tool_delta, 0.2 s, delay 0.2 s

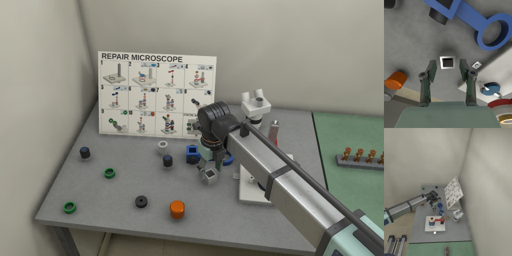R 64 842 723, 0 100 0, 85 0 52, 52. Base. Camera 891, 0 67 74, 100 -1 0

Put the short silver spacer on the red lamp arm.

R500500518500500500500 B500500500
